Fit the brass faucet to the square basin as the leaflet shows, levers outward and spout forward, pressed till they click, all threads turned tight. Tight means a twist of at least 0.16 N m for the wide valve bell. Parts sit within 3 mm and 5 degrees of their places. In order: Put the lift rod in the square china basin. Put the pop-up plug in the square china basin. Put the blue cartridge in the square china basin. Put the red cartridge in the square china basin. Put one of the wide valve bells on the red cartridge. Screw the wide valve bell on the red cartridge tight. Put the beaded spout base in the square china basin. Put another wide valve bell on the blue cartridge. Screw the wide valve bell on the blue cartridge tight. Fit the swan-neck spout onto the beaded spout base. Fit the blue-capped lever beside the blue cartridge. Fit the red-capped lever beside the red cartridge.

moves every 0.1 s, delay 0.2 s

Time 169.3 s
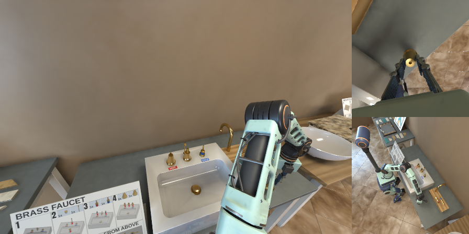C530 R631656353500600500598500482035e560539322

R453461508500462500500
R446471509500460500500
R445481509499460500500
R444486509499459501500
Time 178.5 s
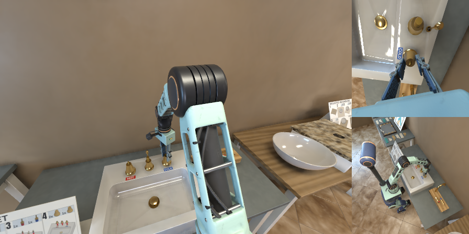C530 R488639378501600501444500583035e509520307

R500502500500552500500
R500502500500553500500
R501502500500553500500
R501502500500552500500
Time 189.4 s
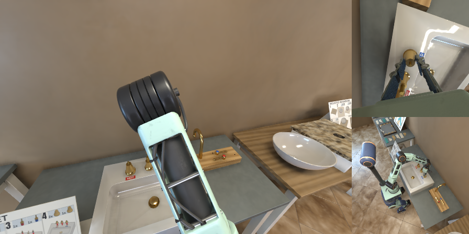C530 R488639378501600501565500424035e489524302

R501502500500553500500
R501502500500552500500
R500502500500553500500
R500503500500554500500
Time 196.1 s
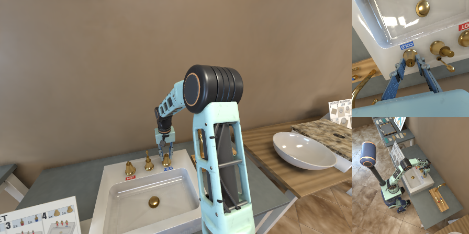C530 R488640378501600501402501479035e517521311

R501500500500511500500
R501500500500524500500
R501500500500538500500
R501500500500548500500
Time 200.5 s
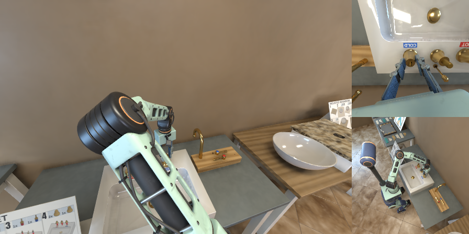C530 R488639378501600501414501449034e472533299

hold
R500500500500504500500
R500500500500509500500
R500500500500512500500
R500500500500512500500
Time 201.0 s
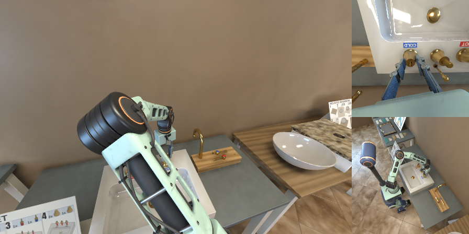C530 R488639378501600501412501452034e472533299

R500500500500508500500
hold
hold
R500501500500502500518
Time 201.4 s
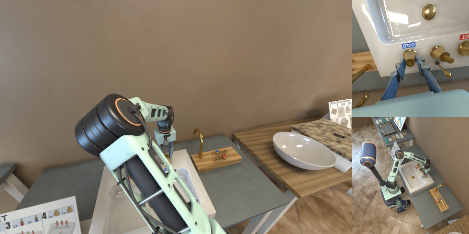C530 R488639378501600501407501463034e471533298

hold
R500500500
hold
hold
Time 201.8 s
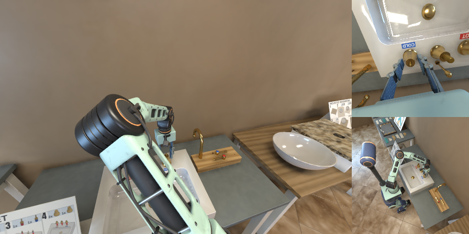C530 R488639378501600501407501464052e471534298

hold
R500491500
R500480500500500500494
R500472500500499500500
R502470501500496500500
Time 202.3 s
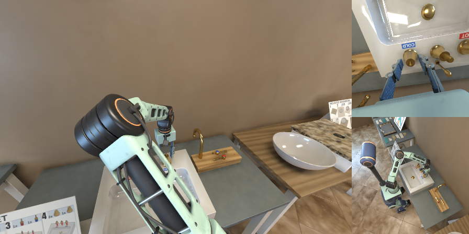C530 R488638378501600501407501464052e471533298

R509471507500484500500
R517473515500471500500
R523482519499464500500
R525492520499462500500
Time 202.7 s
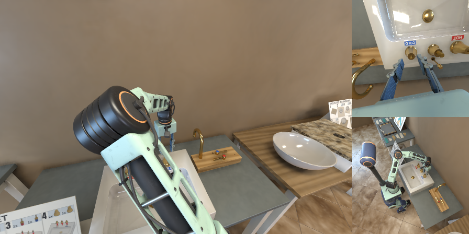C530 R490625379501600502411502454046e476528295

R524497520500461500500
R523497519501460500500
R522496518501460500500e517502517
R521496518500460500500e516503516
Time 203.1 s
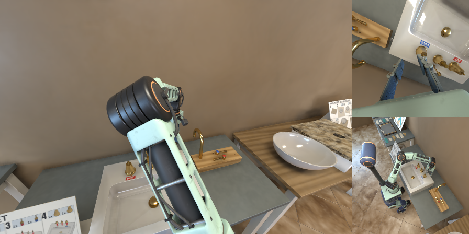C530 R500620388501600500450501414046e485526303

R520497517500460500500e517502516
R521497517501460500500e518502515
R520497516501461500500
R520497516500461500500
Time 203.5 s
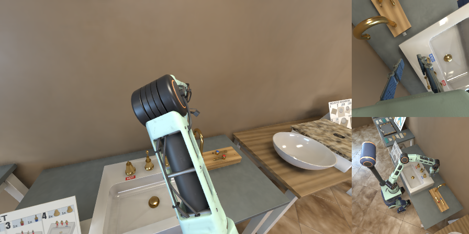C530 R510618395501600500509500400046e493527311

R521496517500460500500
R521496517501460500500
R521497517501461501500
R522497518501460500500
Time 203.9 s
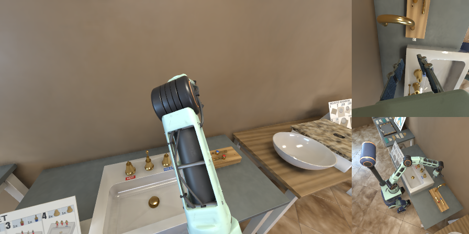C530 R519617402501600500564499423046e502529318

R524497520500461500500
R525497521500461500500
R528499523501462500500
R528500523501465501500
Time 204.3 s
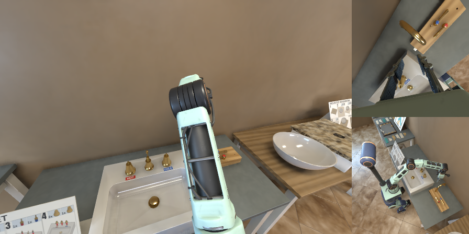C530 R529615410500600500596500473046e511533325

R524503519501476500500
R518507514501488500500
R508505507500495500500
hold
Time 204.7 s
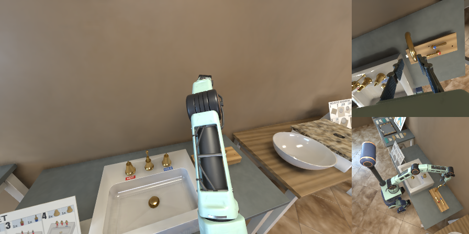C530 R541616419500600500598500522046e521542334

hold
hold
hold
R499507498498501498500
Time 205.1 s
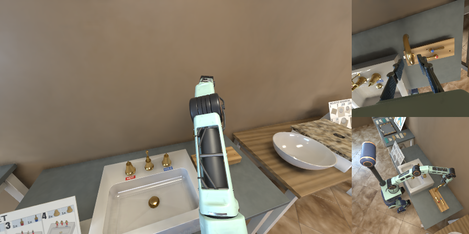C530 R543617421500600499596500526046e524545336

R499514496497501497500
R499520497497500498500
R500522498
R500519499
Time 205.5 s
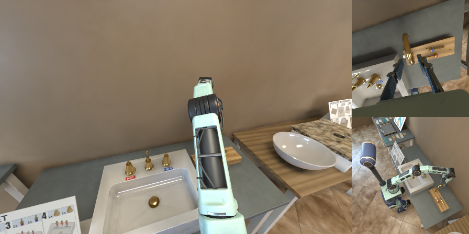C530 R543620420502600497597499525046e522546336

R500513499
R500507500
hold
R500501500
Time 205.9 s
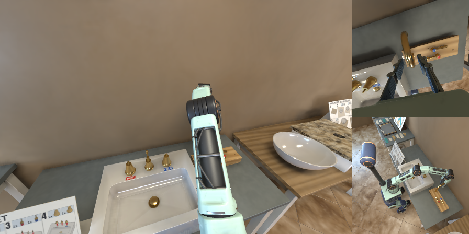C530 R543628420503600496597498526046e522547337

R500500500500500500460
R500500500500500500460
R500500500500500500460
R500500500500500500461
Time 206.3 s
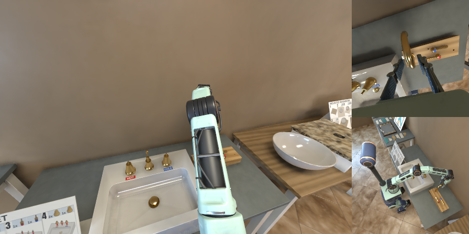C530 R543629420503600496597498526046e521548337

hold
hold
hold
hold
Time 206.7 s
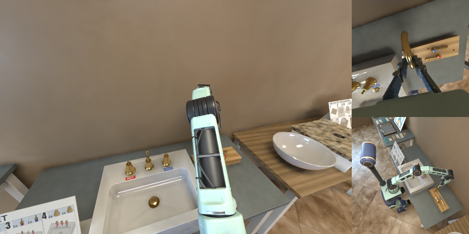C530 R543629420503600496597498526022e522548337

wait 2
R500490500
R500479500
R499465500501498500500
R495464499501493500500e497493496
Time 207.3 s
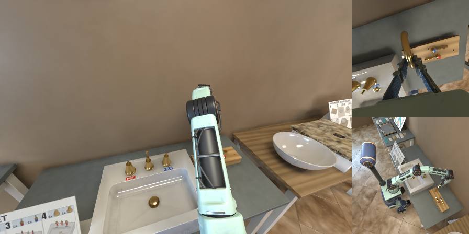C530 R543628419503600496597499526021e522547337

R481464495500482500500
R465466490500470500500
R458470487501463500500
R457477486501461501500
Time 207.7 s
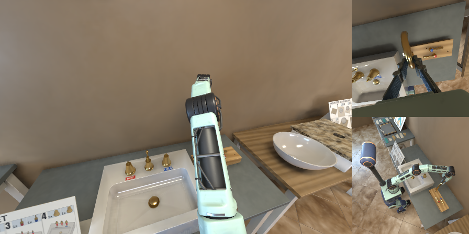C530 R539613419503600496592499539021e520544335

R459482486500460501500
R462483485500460501500
R464483483500459501500
R468484482500460501500
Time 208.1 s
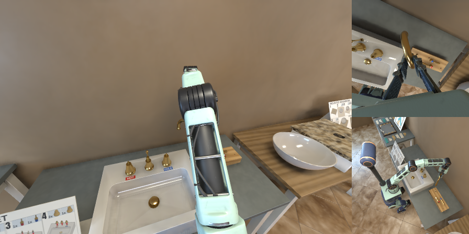C530 R520602413504600500555498584021e514534326

R469485480500460501500
R470485478500459501500
R472485476500460501500
R472486475499459501500
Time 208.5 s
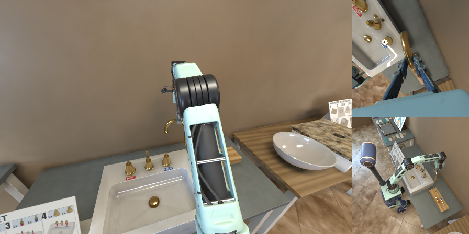C530 R505596406503600502495498600021e511526317

R473486473499459500500
R475487472499460500500
R475487470499460500500
R475487468499460501500
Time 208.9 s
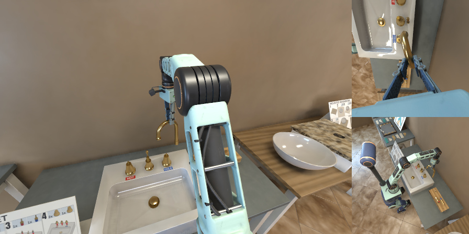C530 R491589393501600502431499572021e512518305

R474486465499460501500
R472485461499459500500
R469486458499462499500
R469488458499466500500
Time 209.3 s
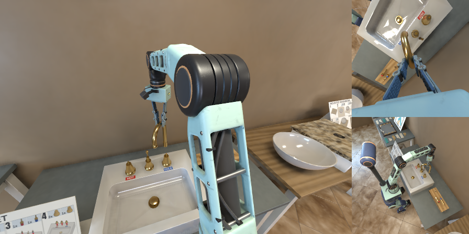C530 R481585381500600502404499527021e513514297

R476494467499477500500
R485501479499489500500
R493503491
R498500497
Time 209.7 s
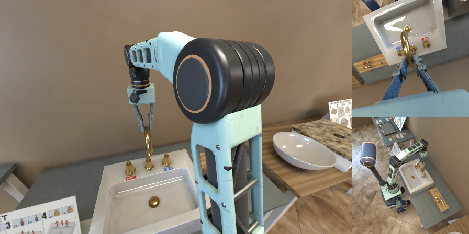C530 R469580365500600502403501478021e513510288

hold
hold
hold
R500502500
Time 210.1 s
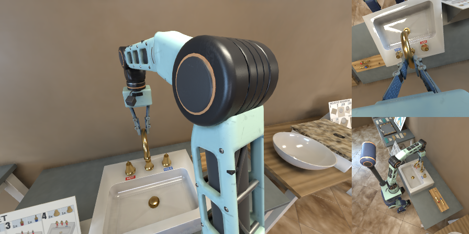C530 R466581362500600501403500475021e513510287

R500504500
R500505500
R500505500
R500505500
R500505500
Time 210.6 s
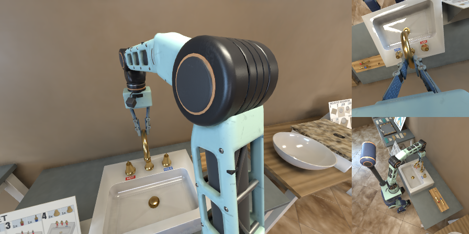C530 R466583362500600501403500475021e513510287

R500504500
R501504500
R501504500
R500505500
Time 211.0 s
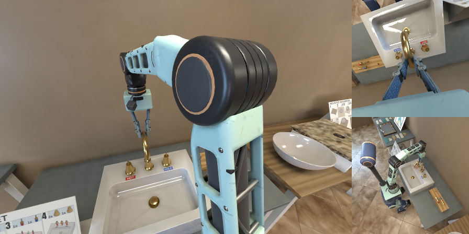C530 R466585362500600501403500475021e513510287

R500505500500500500500
R500505500
R500504500
R500505500
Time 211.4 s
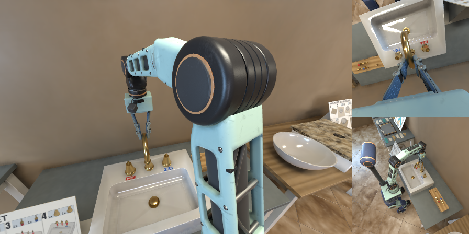C530 R466588362500600500403500475021e513510287

R500505500
R500504500
R500504500
R500505500
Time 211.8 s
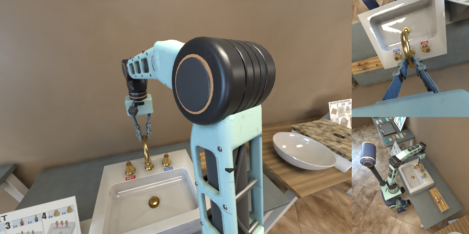C530 R466590362500600500403500475021e513510287

R500505500
R500505500
R500507500
R500510501
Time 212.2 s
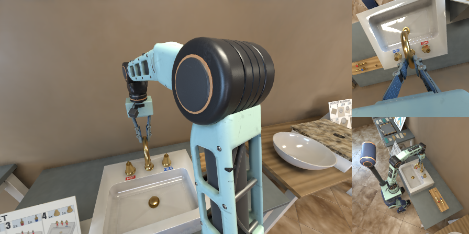C530 R466592362500600500403500474021e513510288

R500511501
R500511502
hold
hold
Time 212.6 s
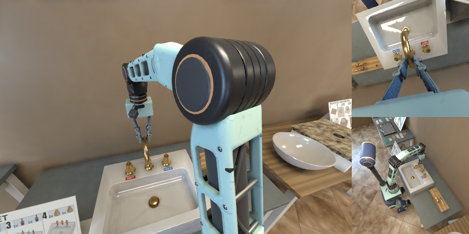C530 R466592362499600501403500474021e513510288

R499500501500500500500
R500500501
hold
hold
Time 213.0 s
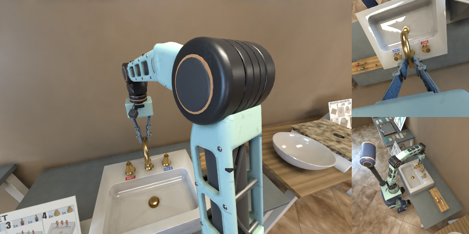C530 R466592362499600501403500474021e513510287

hold
hold
R501499500499500500500
R501497500
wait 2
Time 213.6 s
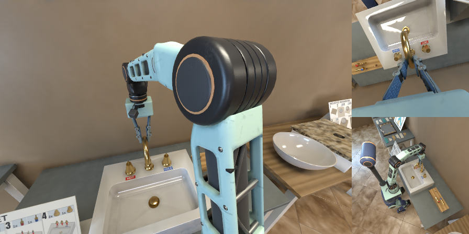C530 R466592362499600501403500474021e513510287

R501499500499500500519
R501501500
hold
hold
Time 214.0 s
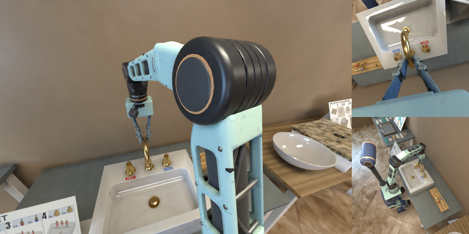C530 R466592362499600500403500474027e513510287

hold
hold
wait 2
R500491500
R500480500500500500504
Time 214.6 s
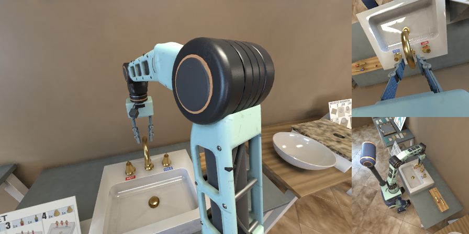C530 R466592362499600500403499474041e513510288

R502470501500502500500
R507466503500505500500
R522478511500509500500
R538495519500513500500
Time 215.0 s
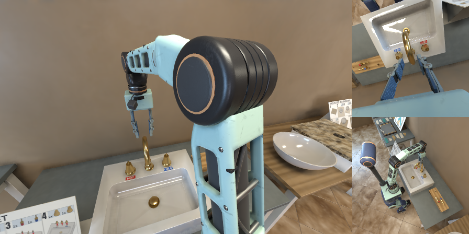C530 R467583362499600500403499477045e513510287

R545515523499516500500
R545528523499518500500
R545534523500520500500
R545534523500521500500
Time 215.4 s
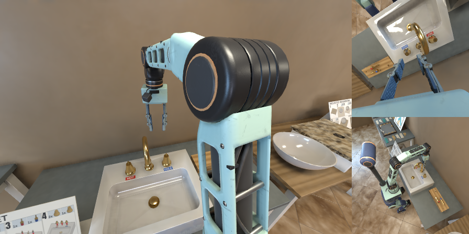C530 R483583370499600499400499497044e516510288

R545534523500522500500
R545534523500523500500
R544533522500524500500
R544532523500525500500
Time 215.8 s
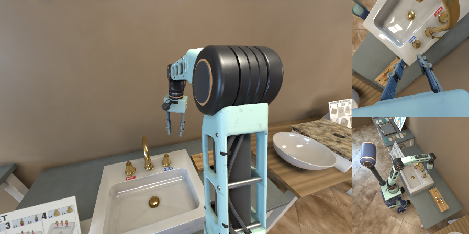C530 R504598380498600499405499530045e519512294

R544533523500525500500
R544533523500525500500
R544533522500524500500
R544533522500524500500
